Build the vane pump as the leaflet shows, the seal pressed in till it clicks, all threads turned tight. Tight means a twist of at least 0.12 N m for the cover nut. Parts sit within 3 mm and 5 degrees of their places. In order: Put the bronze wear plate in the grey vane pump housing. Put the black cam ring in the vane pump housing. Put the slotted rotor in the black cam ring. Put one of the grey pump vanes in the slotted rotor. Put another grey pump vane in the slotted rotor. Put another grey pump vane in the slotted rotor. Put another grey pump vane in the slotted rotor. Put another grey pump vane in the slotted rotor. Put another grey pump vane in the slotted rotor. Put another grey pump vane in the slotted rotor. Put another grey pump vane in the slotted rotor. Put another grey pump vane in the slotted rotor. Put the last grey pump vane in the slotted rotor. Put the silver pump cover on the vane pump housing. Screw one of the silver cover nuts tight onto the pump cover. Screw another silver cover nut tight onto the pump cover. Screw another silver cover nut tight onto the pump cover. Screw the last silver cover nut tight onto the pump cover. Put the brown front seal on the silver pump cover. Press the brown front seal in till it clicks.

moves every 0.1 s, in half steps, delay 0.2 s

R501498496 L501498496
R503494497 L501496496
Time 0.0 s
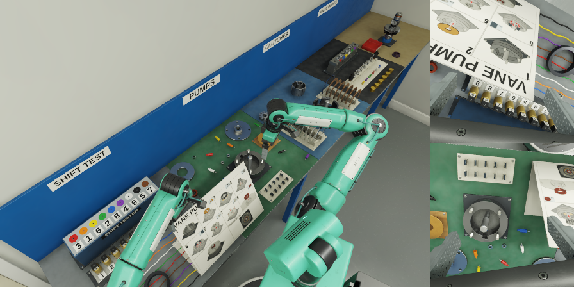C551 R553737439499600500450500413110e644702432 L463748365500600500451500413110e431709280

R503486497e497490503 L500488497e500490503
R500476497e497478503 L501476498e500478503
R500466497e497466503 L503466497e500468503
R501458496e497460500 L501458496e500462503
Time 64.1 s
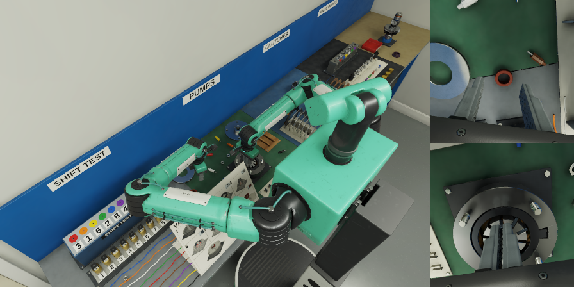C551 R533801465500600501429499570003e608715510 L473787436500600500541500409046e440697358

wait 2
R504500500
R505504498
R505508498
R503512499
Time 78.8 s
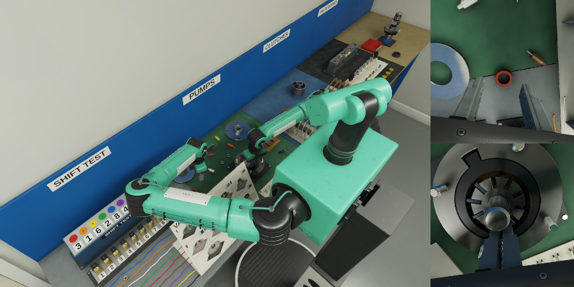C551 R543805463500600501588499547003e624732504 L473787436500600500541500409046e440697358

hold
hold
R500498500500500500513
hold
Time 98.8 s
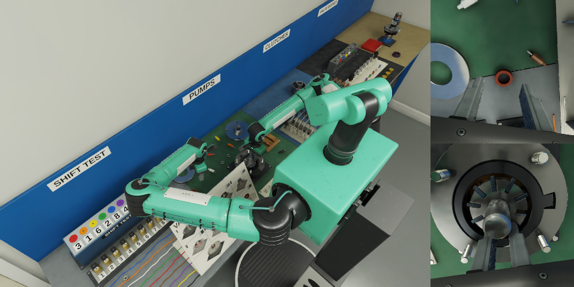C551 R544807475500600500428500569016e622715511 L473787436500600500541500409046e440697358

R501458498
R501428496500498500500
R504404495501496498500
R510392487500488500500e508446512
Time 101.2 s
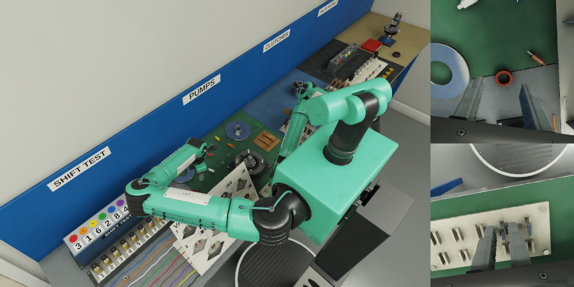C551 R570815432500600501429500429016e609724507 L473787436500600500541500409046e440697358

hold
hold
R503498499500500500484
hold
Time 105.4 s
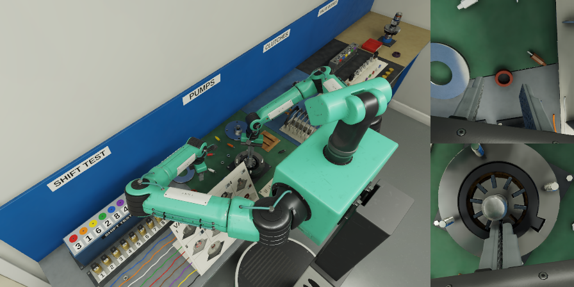C551 R540804478497598481401500515003e621707514 L473787436500600500541500409046e440697358

R500506494519500497500
R500504494509500499500
R502504494
R502502494500500500500
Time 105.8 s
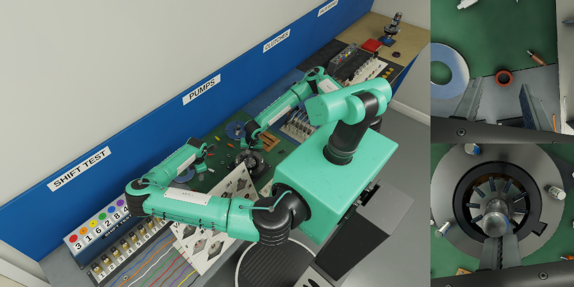C551 R540806477500600499401500515003e614707513 L473787436500600500541500409046e440697358

hold
hold
R501498496500500500513
hold
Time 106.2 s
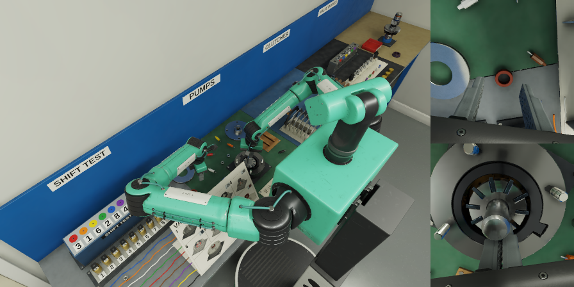C551 R540807477500600501401500515003e613708513 L473787437500600500541500409046e440697358

hold
hold
R501486498
R501460498
R501430496500498500500
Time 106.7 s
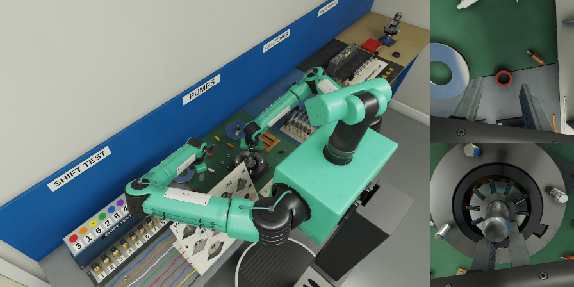C551 R540807477500600501401500515016e613708513 L473787436500600500541500409046e440697358

R504406495
R508394486500494500500e515444510
R515396474500486500500e508440507
R522418455500476500500e505458504
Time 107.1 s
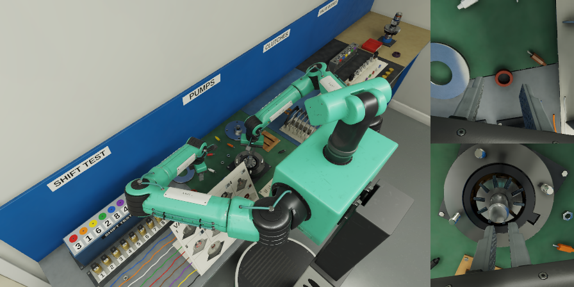C551 R540794477500600501401500514016e616701514 L473787436500600500541500409046e440697358

R533452434501466498500e495476502
R540492417499458497500
R543524410498454499500
R542548411498454499500
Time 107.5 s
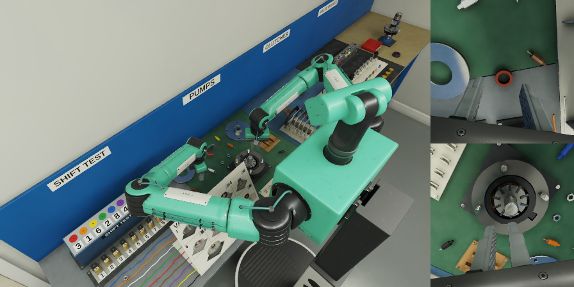C551 R544777468499600501400499498016e618692516 L473787436500600500541500409046e440697358

R542560413500454500500
R542564418500456500500
R541566420500458500500
R539570421500460500500e447556476
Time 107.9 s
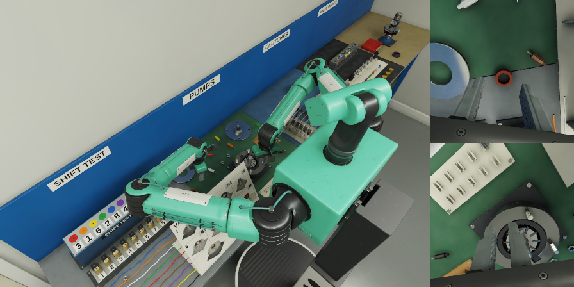C551 R552786450500600501406500465016e611699514 L473787436500600500541500409046e440697358

R537572424500460500500
R531570435500466500500
R525566450500474500500
R516556470500484500500
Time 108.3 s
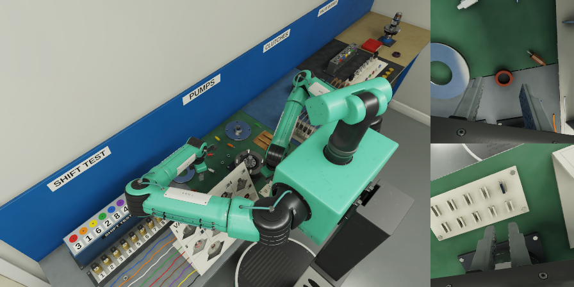C551 R560800433500600501421500439016e600711509 L473787436500600500541500409046e440697358

R508546486
R503530497
R502516501
hold
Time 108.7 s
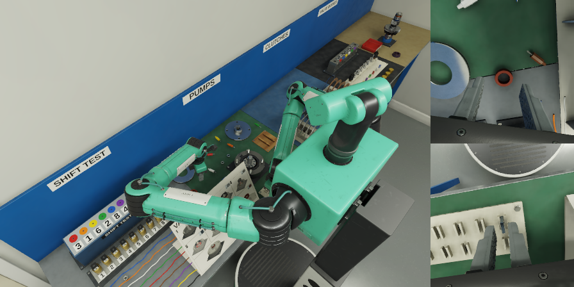C551 R564813426500600501430501429016e596721504 L473787436500600500541500409046e440697358

R501500498
hold
hold
hold
hold
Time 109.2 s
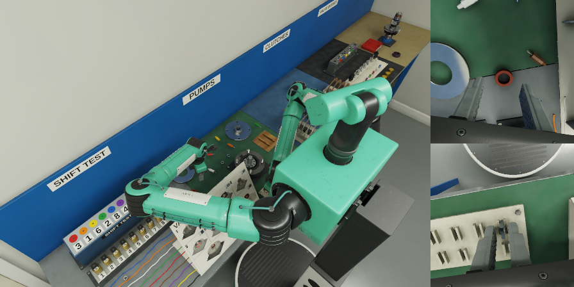C551 R564815426500600501429501429016e596722504 L473787436500600500541500409046e440697358

hold
hold
R502500501
hold
R503498499
R503498499
R503498499500500500484
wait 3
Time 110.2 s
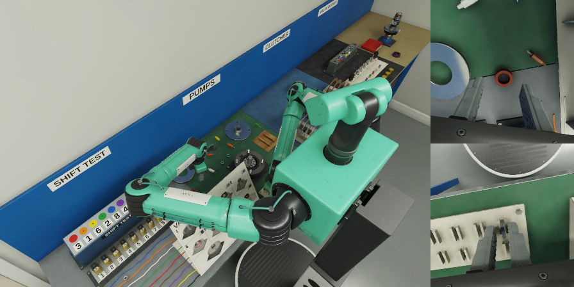C551 R564815427500600501429501429012e596722504 L473787436500600500541500409046e440697358

R503496499
R502476501
R500452504
R492430520499504497500
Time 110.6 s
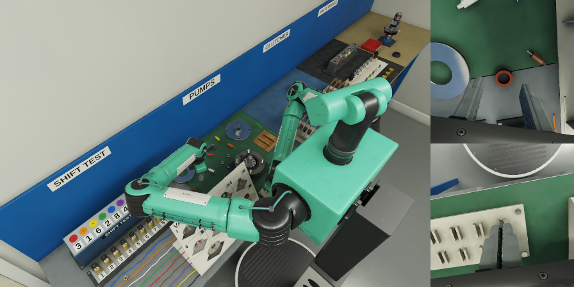C551 R564815426500600501429500429003e596722504 L473787436500600500541500409046e440697358

R481418536495506496500
R473410550493508495500
R471408555493510495500e531406530
R469408556496510494500
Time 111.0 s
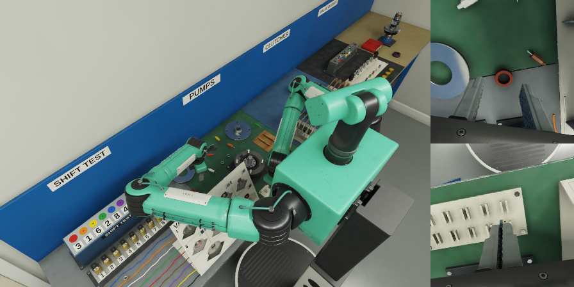C551 R562802431501600499428500431003e598712508 L473787436500600500541500409046e440697358

R468408558496510494500
R468410558493510495500
R467410560493512495500
R466412562493512495500
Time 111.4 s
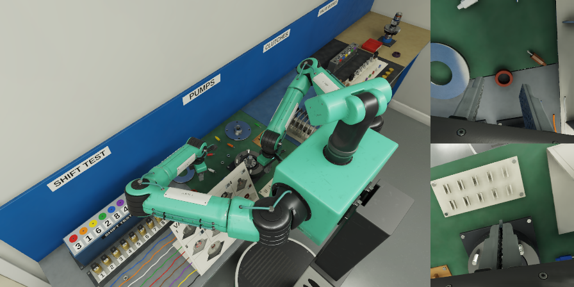C551 R555783443505600495423501436003e605694514 L473787436500600500541500409046e440697358

R464414563494512493500
R460426568491512494500e525456502
R457442573491512494500
R458482572493512495500
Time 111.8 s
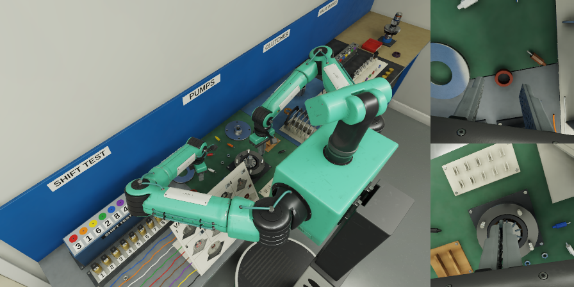C551 R548764456508599489418500443003e614681515 L473787436500600500541500409046e440697358

R464524563493512495500
R472568549495510496500
R479594535496506499500
R487610521498504499500e476558497
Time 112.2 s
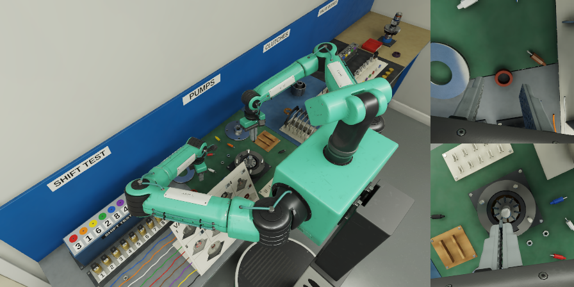C551 R539759471510598482413500451003e615679516 L473787436500600500541500409046e440697358

R493612512e474558494
R498612506e475560492
R499608502e476560490
R499586502499502502500e476546490
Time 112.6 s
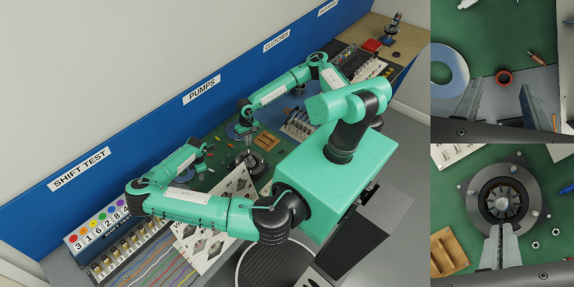C551 R535781477511597479411501454003e611691515 L473787437500600500541500409046e440697358

R500560500e486536492
R501532498e491524494
R501512496e493510497
R501500498e490500498
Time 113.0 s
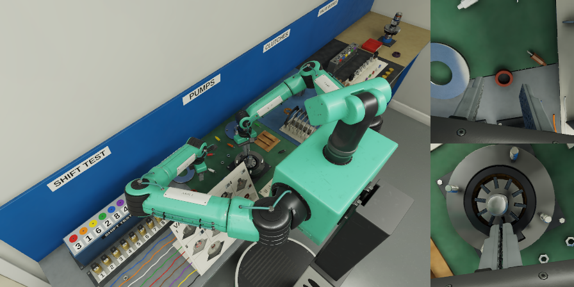C551 R535800478511597479411500454003e607701513 L473787436500600500541500409046e440697358

Re496504499
hold
hold
R501500498
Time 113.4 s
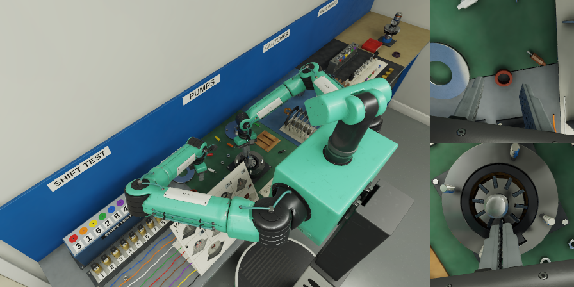C551 R535802478511597479411500454003e607702513 L473787436500600500541500409046e440697358

R501504498
R500508500
R499512502502500501500
R501512498513500505500
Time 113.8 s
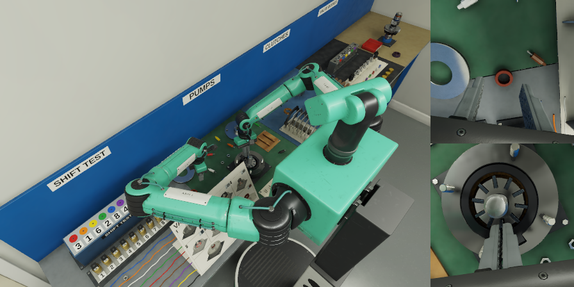C551 R535802478511597479411500454003e607702513 L473787436500600500541500409046e440697358

R504512495523500512500
R505510493529500514500
R505508493525500512500
R502506494516500509500
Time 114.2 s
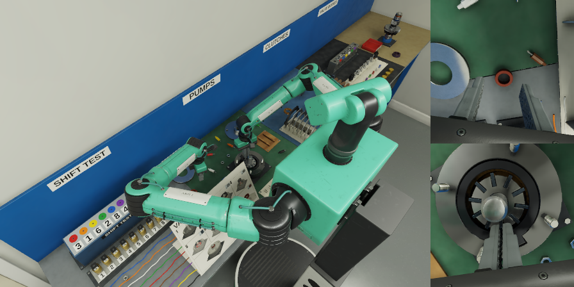C551 R535805478507599487411500454003e606702513 L473787436500600500541500409046e440697358

R501504496507500505500
hold
R503500499502500501500
hold
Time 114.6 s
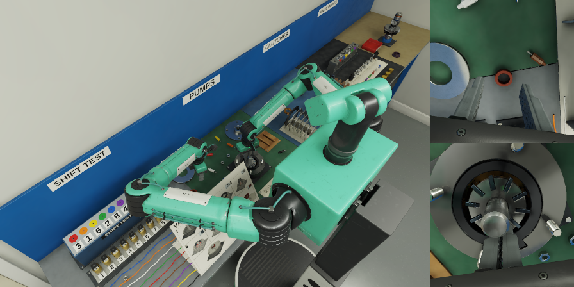C551 R535807477500600500411500454003e606702513 L473787436500600500541500409046e440697358

hold
R503500499500500500513
hold
hold
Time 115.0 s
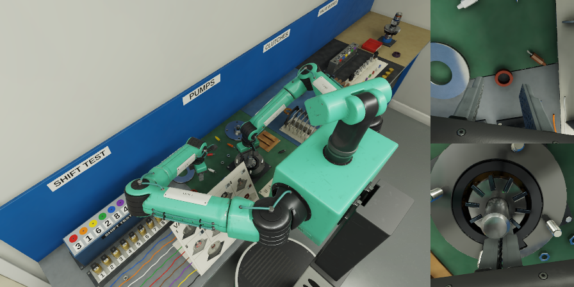C551 R535807477500600501411500454003e606702513 L473787436500600500541500409046e440697358

hold
R501496498
R501482498
R501464498
R501446498
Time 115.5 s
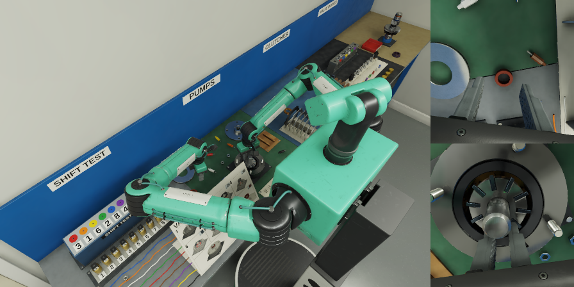C551 R535807477500600501411500454016e606702513 L473787436500600500541500409046e440697358

R501440496e504462506
R501446498
R501460498
R503478499
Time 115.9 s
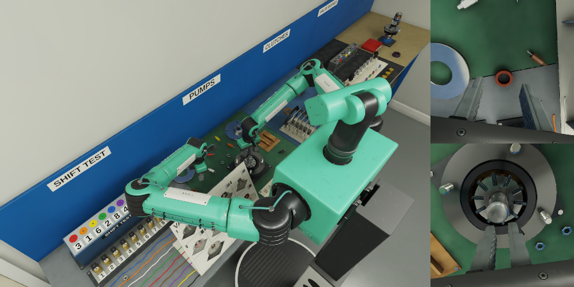C551 R535797477500600501411500454016e608696514 L473787436500600500541500409046e440697358

hold
hold
hold
R497506523500496500540
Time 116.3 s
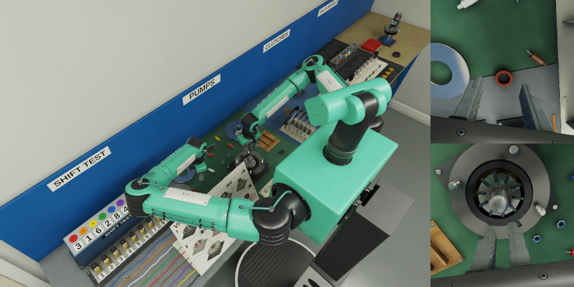C551 R535792477500600501411500454016e609693514 L473787436500600500541500409046e440697358

R494514553500490500540
R490522582500484500540
R489526601500482500522
R488526610500480500500
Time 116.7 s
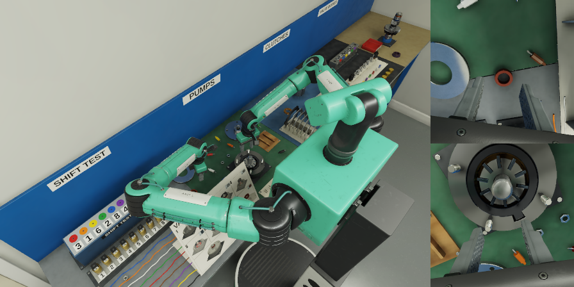C551 R534794484500600500413500450059e610693515 L473787436500600500541500409046e440697358

R488526610500480500500
R487528607500480500500
R487528607502480501500
R487526607502480501500
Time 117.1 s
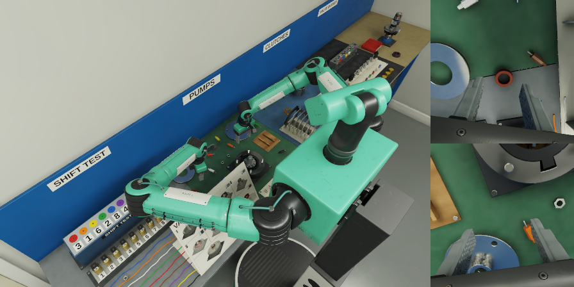C551 R532800507500600500421500438070e611696515 L473787436500600500541500409046e440697358

R487524601502482501500
R490520578502486501500
R493514555502490501500e476518490
R497506529502494501500e479510494
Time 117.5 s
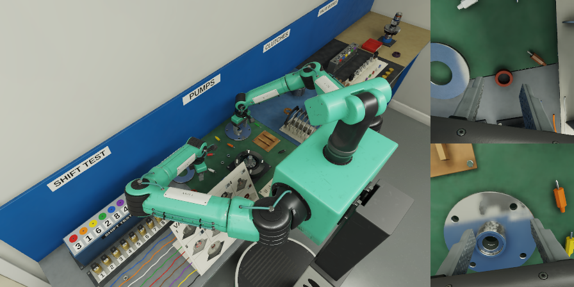C551 R529806529500600500430500428070e608701513 L473787436500600500541500409046e440697358

R498500510
R500498500500498500500
hold
hold
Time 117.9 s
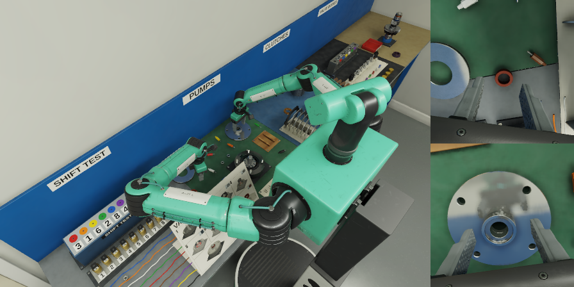C551 R528807535500600501433500426070e605703512 L473787436500600500541500409046e440697358

hold
hold
hold
R501496496
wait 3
R499514508502502501500
R497532518502504501500
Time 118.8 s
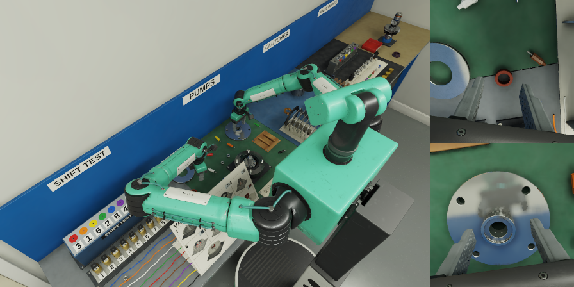C551 R528807535500600500433500425070e605703512 L473787436500600500541500409046e440697358

R498540516
R499536508
R500522500
R501510496500500500500
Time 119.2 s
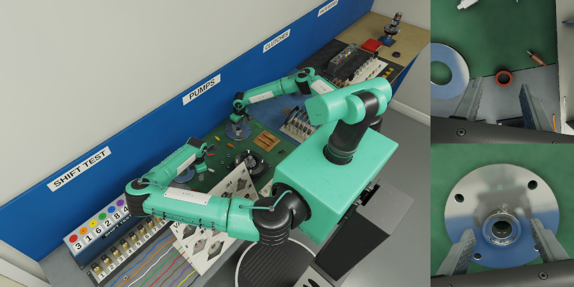C551 R528813538500600501432501427070e603708511 L473787436500600500541500409046e440697358

R501500498
hold
hold
hold
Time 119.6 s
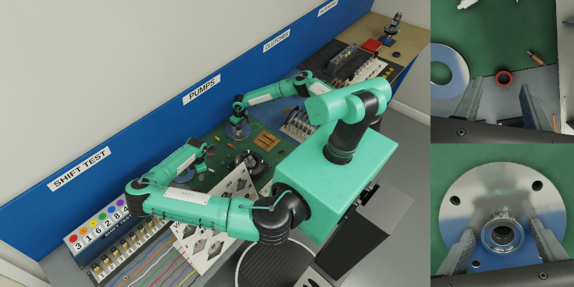C551 R528816538500600501432500427070e601710510 L473787436500600500541500409046e440697358

R501498498500500500460
R501498498500500500460
R501496496500500500460
R503496497500500500490
R501484496500500500490
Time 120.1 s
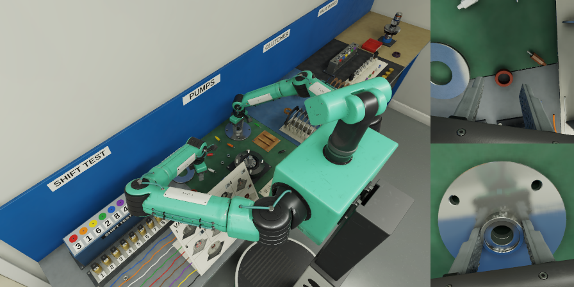C551 R528816538500600500432500427050e601710510 L473787436500600500541500409046e440697358

R503460493500500500490
R504434474
R510420444
R517424416500502500500
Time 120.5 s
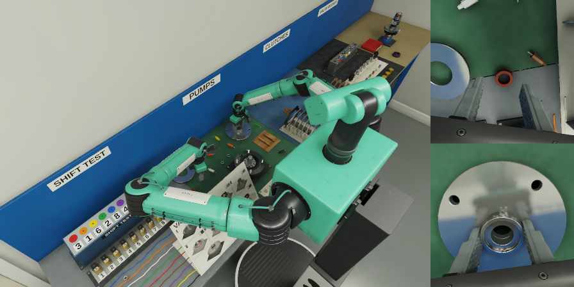C551 R528814538500600500432500427050e602708511 L473787437500600500541500409046e440697358

R518432402500502500500e527450513
R519442395e522458509
R517448393e515464506
R517454393500502500500e509470504
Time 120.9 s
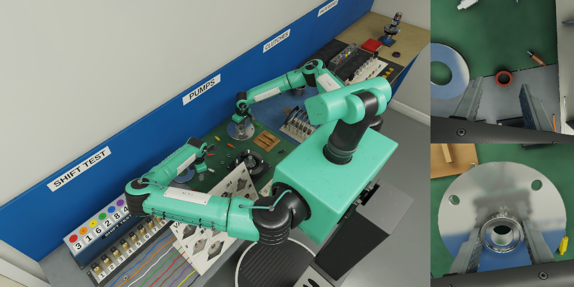C551 R530800523500600501431500427050e611697514 L474787436500600500541500409046e440697358

R520456392
R521460390
R520464387
R518472386498502499500
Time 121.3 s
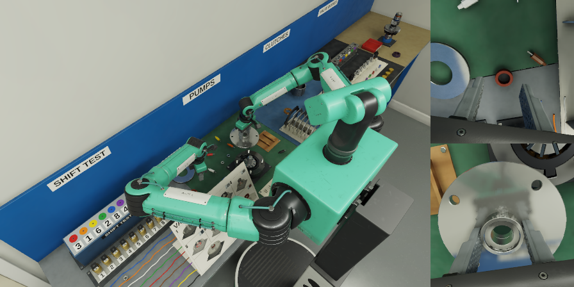C551 R534791501500600501431501428050e614690515 L473787437500600500541500409046e440697358

R518484391
R515502409
R512520438e472516495
R506524468e476514495
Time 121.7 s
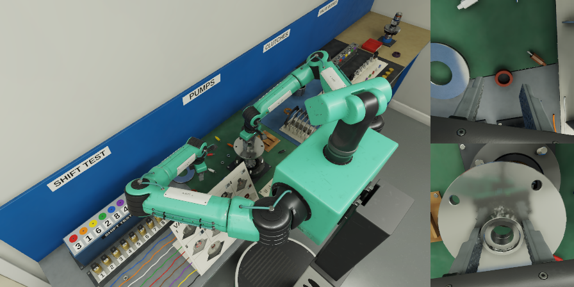C551 R537786478500600501430500429050e612689515 L473787436500600500541500409046e440697358

R503514488
R501502496
hold
hold
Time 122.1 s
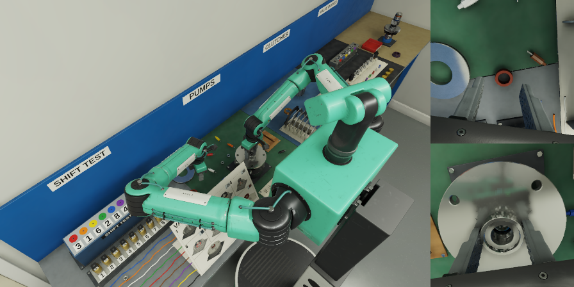C551 R539790470500600500430500429050e608691514 L473787437500600500541500409046e440697358

hold
hold
R500496500
R499498502
R500504500
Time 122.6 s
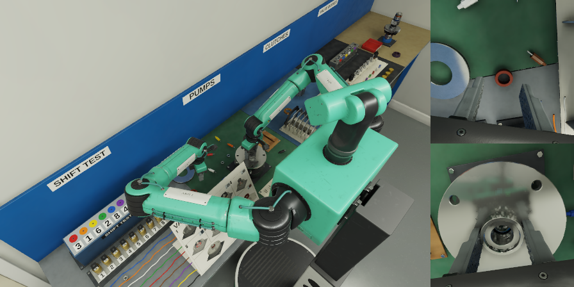C551 R539791470500600500430500429050e608692514 L473787436500600500541500409046e440697358

R501510498
R501516498
R501520498
R501520498
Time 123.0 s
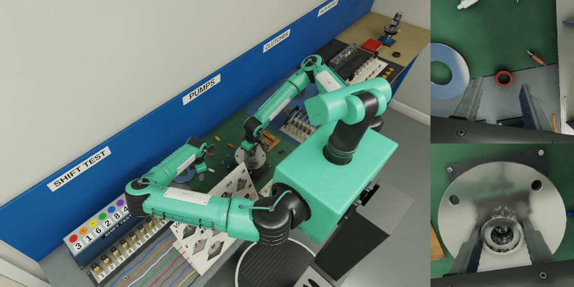C551 R538793470500600500430500429050e607693514 L473787436500600500541500409046e440697358

R501520498
R501512498
R501504498
hold
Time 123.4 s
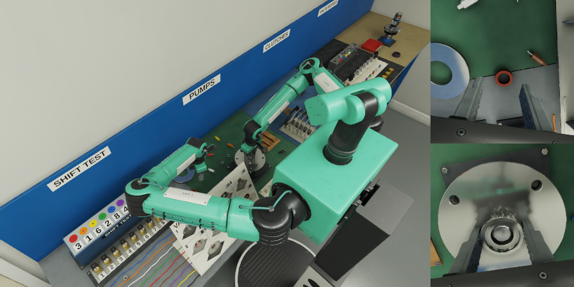C551 R538798470500600500430500429050e606696514 L473787436500600500541500409046e440697358

hold
hold
R503504499
R503514499
R501518498
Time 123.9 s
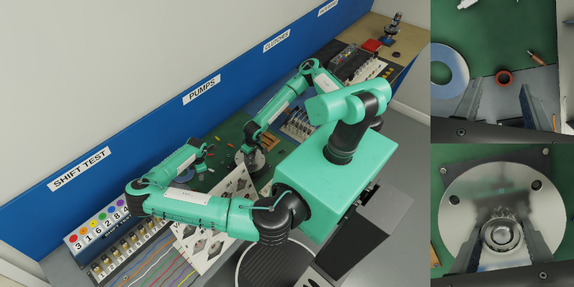C551 R538799470500600500430500429050e606697514 L473787436500600500541500409046e440697358

R501516498
R501510498
R501504498
hold
